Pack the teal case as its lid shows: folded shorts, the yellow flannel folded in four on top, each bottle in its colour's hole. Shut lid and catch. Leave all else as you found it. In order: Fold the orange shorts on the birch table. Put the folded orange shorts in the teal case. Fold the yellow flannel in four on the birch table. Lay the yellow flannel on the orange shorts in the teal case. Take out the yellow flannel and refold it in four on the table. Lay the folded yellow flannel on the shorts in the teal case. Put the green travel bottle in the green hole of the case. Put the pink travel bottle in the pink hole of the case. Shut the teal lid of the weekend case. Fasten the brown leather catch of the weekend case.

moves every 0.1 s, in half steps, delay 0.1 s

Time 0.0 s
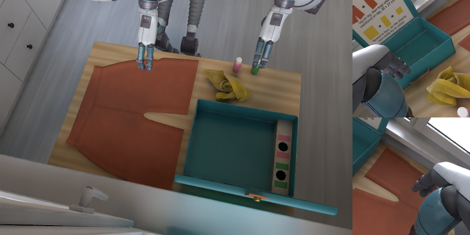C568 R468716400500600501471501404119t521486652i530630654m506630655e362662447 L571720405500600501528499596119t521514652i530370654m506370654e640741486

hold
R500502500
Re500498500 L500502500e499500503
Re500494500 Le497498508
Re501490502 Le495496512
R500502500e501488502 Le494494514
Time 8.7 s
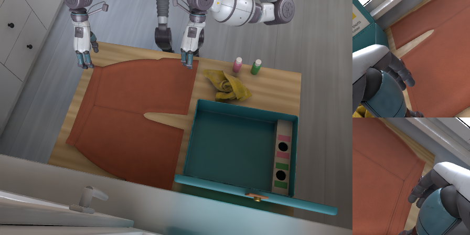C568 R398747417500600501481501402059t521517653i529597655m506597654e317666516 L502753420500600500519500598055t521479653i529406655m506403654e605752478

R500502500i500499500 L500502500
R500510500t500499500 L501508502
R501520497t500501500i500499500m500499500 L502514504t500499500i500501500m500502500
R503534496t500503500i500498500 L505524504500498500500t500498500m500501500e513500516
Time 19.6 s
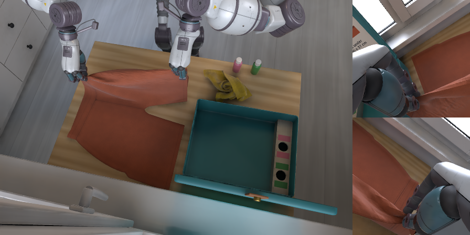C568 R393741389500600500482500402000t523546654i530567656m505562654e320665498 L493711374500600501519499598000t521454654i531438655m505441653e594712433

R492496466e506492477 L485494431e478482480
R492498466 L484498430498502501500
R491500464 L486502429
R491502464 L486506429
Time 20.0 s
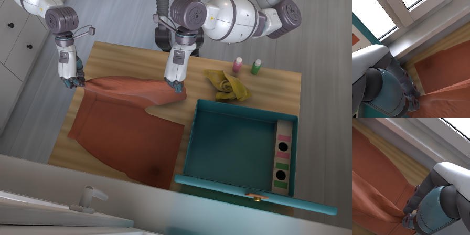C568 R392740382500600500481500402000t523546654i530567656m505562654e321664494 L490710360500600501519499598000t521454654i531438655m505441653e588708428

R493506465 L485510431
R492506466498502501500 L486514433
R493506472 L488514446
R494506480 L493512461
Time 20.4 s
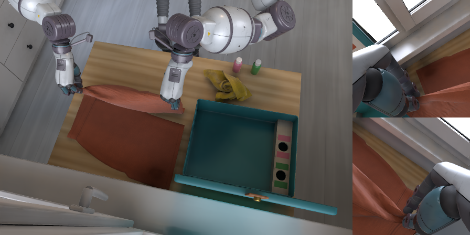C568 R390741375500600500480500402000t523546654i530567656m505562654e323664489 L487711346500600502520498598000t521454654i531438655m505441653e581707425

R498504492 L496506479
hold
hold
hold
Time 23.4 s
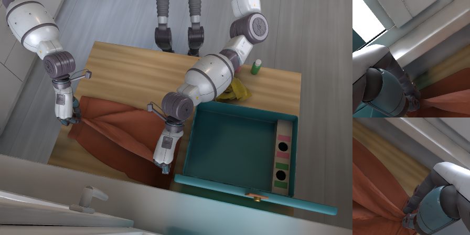C568 R385761351500600501478501402000t523546654i530567656m505562654e332669469 L477757301495597477522524595000t521454654i531438655m505441653e561721426

R499508498 L501520497
R499502498
hold
L500500500
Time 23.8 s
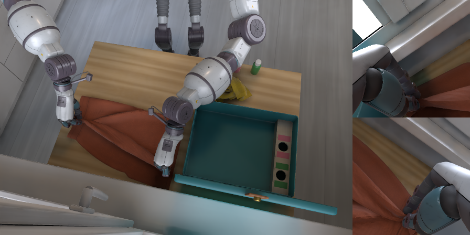C568 R385764351500600501478501402000t523546654i530567656m505562654e333670468 L477763300494597474522526594000t521454654i531438655m505441653e560723427

hold
hold
hold
L500500500
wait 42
R500502500 L501504497e503494496
R501506497 L504508494
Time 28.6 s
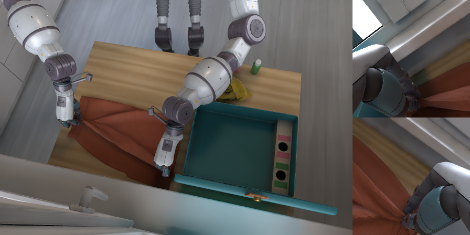C568 R385764350500600501478501402000t523546654i530567656m505562654e333670468 L477763300494596474521526594000t521454654i531438655m505441653e560723427

R499510494 L506512490
R498512492 L507514487
R499510494 L505512488
R501508497 L504510491
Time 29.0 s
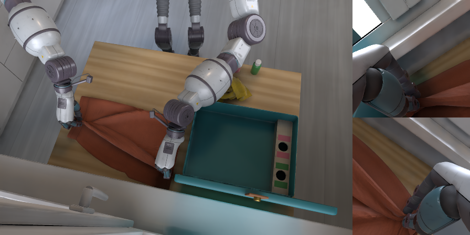C568 R385766349500600501478501402000t523546654i530567656m505562654e333670467 L478765298494597475521526594000t521454654i531438655m505441653e559723427

hold
R500502500 L501502497
hold
hold
Rt503538483 Li497524489
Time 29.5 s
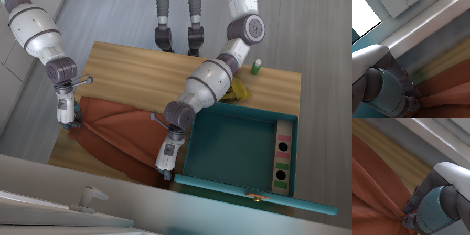C568 R385766349500600501478501402000t523546654i530567656m505562654e334671467 L478766297494597474521526594000t521454654i531438655m505441653e558722426

Rt502526489i499484493m502498497 Lt503475489i498512494m501500498
Rt500503497i500507500m501513500 Lt501498497i499493499m500485501
Rt499487499i500517500m501516500 Lt500514499i499480501m500476502
Rt499483500i500521500m500521501 Lt501518500i500479500m500479501
Rt498481501i499516499m500517501 Lt501519502i500480500m500485501
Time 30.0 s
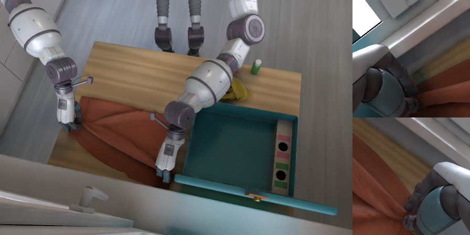C568 R385766349500600501478501402013t522542652i530577656m506574654e334671467 L478766297494596474521526594012t521458652i530427655m506424654e558722426

Rt499492501i500505499m500509501 L500500500t500508501i500492499m500494500
Rt500498500i500499499m500502500
Rt500501500 Lt500499500i500501500
hold
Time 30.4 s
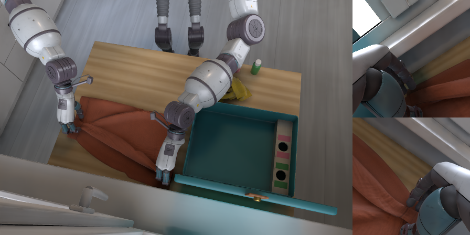C568 R385766349500600501478501402036t521530653i530586655m506586655e334671467 L478766297494596474521526594036t521470653i530414654m506414654e559722426

Ri500499500m500499500
hold
hold
hold
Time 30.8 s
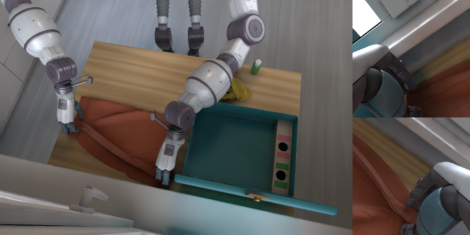C568 R385766349500600501478501402035t521530653i530586655m506586654e334671467 L478766297494596474521526594035t522470653i530415654m506414654e559722426

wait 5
R500490500 L499490503
R499478503 L498478505
R501464506 L497464513
R504458512e491480514 L498460521502500499500
R507456514 L495458530504500498500
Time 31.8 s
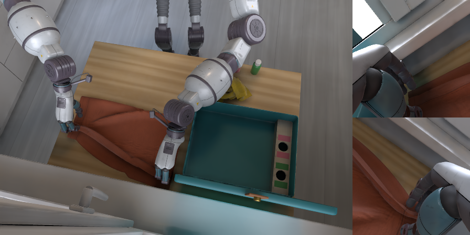C568 R385763349500600501478501402035t521530653i530585655m506585654e333670468 L478762298494596474521526594035t522470653i530415654m506414654e560722426

R512460519 L495462534506500499500
R515468524 L494470541506500499500
R515474526 L495476543506500499500
R514484522 L497482538e520498503
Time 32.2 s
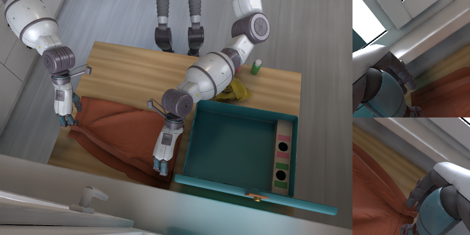C568 R387754353500600501478501402035t521530653i530585655m506585654e331667471 L477755305495597477522524595035t522470653i530415654m506414654e564721427

R513490516 L499488528504500500500
L499496516
R504500503
hold
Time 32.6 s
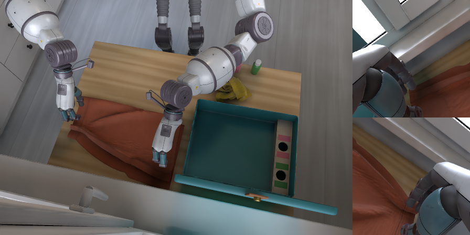C568 R390752357500600501478501402035t521530653i530585655m506585654e330666473 L476752312495598479522521595035t522470653i530415654m506414654e567722428

R500500500
hold
R505500497 L493500504502500499500
R514502493 L486502507504500498500
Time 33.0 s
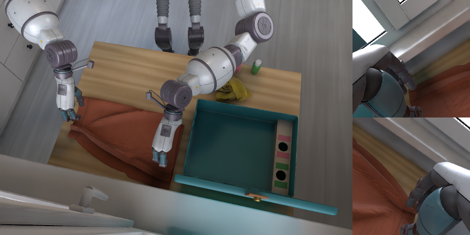C568 R390752357500600501478501402035t521530653i530585655m506585654e330666473 L476752312495598480522521595035t522470653i530415654m506414654e567721428

R523508488499500498500 L475506513505500497500
R527512486 L469510518506500499500
R529514487 L465514520508500498500
R529516487e517502471 L467516519508500498500
